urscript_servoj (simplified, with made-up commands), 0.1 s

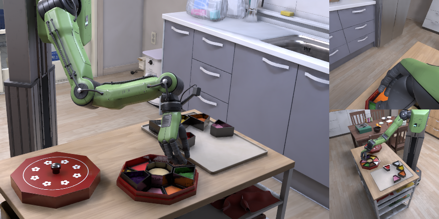R joints 30 34 79 -95 107, 571 -508 112, 45 2 -89, -35 -92 -19, 17, tips 15 31 125, 23 63 125, 6 63 125, -10 40 66. Torso joints 728. Base. Camera 651 -1737 788, -11 91 -39, 99 14 5
servoj([0.5277, 0.5979, 1.3713, -1.6616, 1.8703])
rq_move(209)
set_thumb([0.015, 0.031, 0.125])
set_index([0.023, 0.063, 0.125])
set_middle([0.006, 0.063, 0.125])
set_ring([-0.010, 0.040, 0.066])
set_torso([0.728])
set_base([0.000, 0.000, 0.0000])

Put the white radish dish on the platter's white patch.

servoj([0.5244, 0.5968, 1.3666, -1.6534, 1.8723])
set_thumb([0.015, 0.030, 0.125])
set_ring([-0.010, 0.040, 0.065])
set_torso([0.754])
